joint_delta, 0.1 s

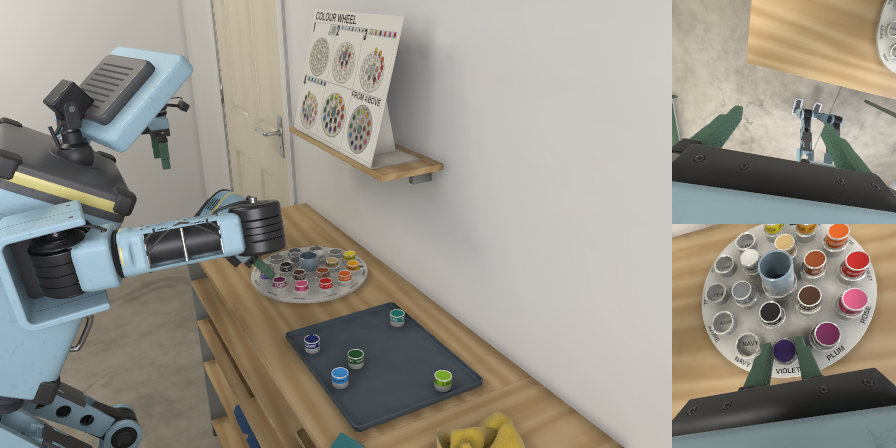R joints 124 14 -106 114 -129 81 105, 506 -4 38, 59 3 -80, 4 -100 0, 31. L joints 155 74 -89 124 -61 112 -124, 348 346 264, 0 0 -100, 0 -100 0, 110. Torso joints 364. Base. Camera 100 -1290 717, 39 83 -39, 90 -44 -4

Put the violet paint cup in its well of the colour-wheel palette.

R498500498499497499501511 L500500500499500500500500 B500500500
